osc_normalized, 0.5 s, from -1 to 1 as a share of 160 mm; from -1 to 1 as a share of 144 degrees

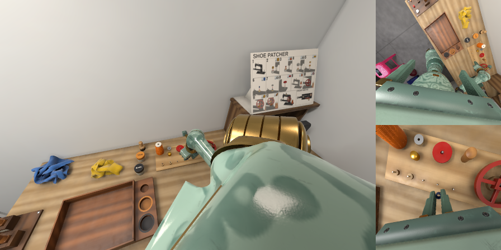R 296 -430 828, 26 -7 -96, -31 -95 -1, 13. L 410 38 1367, 0 0 -100, 0 -100 0, 110. Base. Head -60 42. Camera 86 -73 1450, 37 -64 -67, -87 -50 0

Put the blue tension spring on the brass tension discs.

[-0.417, -0.284, 0.482, 0.000, 0.001, -0.082, 0.85, 0.000, 0.000, 0.000, 0.000, 0.000, 0.000, -1.00, 0.000, 0.000, 0.000, 0.000, 0.000]
